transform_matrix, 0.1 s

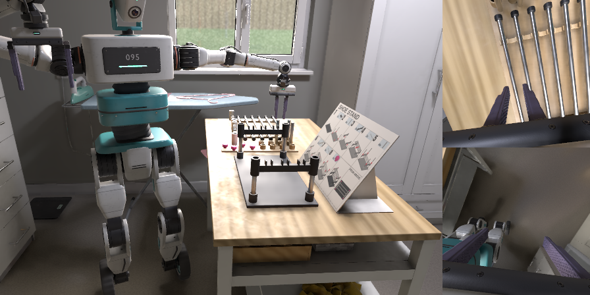R 260 -279 365, 0 0 -100, 0 -100 0, 128. L -32 771 87, 1 -1 -100, -40 -92 1, 31. Base. Camera 1383 -156 553, -86 36 -36, 38 93 2
right matrix: 1.000 -0.001 0.001 0.260 -0.001 -1.000 0.001 -0.279 0.001 -0.001 -1.000 0.365; gripper: 0.128
left matrix: 0.915 -0.403 0.009 -0.032 -0.403 -0.915 -0.013 0.771 0.014 0.009 -1.000 0.087; gripper: 0.031
base: 0.000 0.000 0.000

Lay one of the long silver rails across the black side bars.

right matrix: 1.000 -0.001 0.001 0.260 -0.001 -1.000 0.000 -0.279 0.001 0.000 -1.000 0.365
left matrix: 0.937 -0.349 0.003 -0.043 -0.349 -0.937 -0.005 0.783 0.004 0.004 -1.000 0.078
